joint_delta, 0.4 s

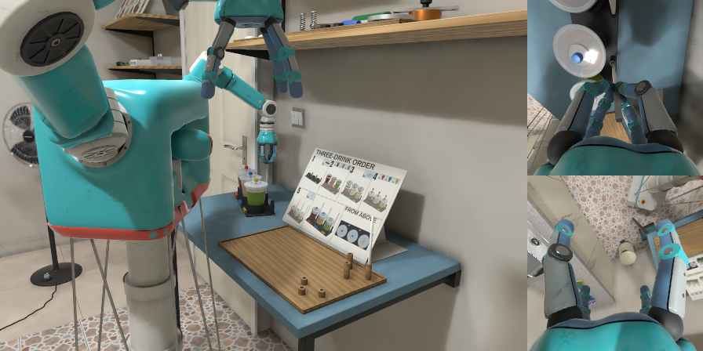R joints 111 92 -65 112 129 -115 -3, 302 -348 527, 0 0 -100, 54 84 0, 126, tips 0 -73 123, 72 0 123, 0 72 123, -72 0 123. L joints 52 115 -94 86 -60 56 37, 229 716 188, 0 0 -100, 41 91 0, 0, tips 0 8 121, 7 0 121, 0 -5 120, -7 0 121. Torso joints 575. Base. Camera 374 -874 549, -10 96 -25, 99 10 0

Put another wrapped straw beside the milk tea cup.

Rr500500500 L494493495498502487499499t500473476i467503468m500530474r532503470 B500500500
